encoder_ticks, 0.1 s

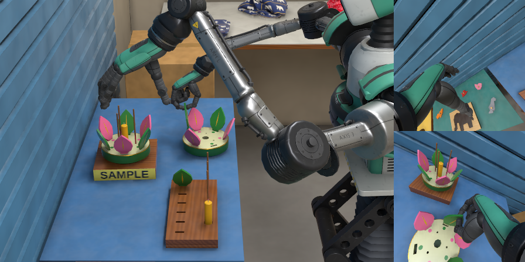R joints 66 80 -83 79 107 -36 -4, 502 -486 925, -3 26 -97, 100 -6 -5, 0, tips 17 36 106, 19 53 109, 6 45 63, -10 42 56, -22 41 51. L joints 91 41 -44 86 60 -104 30, 556 246 1306, 1 0 -100, -100 0 -1, 96, tips 15 12 123, 21 -106 124, 4 -106 125, -13 -107 122, -28 -104 102. Torso joints 335. Base. Camera 396 1381 1831, 3 -88 -47, -100 -3 -1
2800,2962,1103,2943,3270,1634,2001,0,17,36,106,19,53,109,6,45,63,-10,42,56,-22,41,51,3080,2516,1552,3031,2725,864,2384,96,15,12,123,21,-106,124,4,-106,125,-13,-107,122,-28,-104,102,335,0,0,2048

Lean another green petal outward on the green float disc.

2796,2958,1101,2939,3270,1640,1999,0,20,53,97,23,37,96,6,45,63,-10,42,56,-21,41,51,3080,2516,1552,3031,2725,864,2384,96,15,12,123,21,-106,124,4,-106,125,-13,-107,122,-28,-104,102,335,0,0,2048
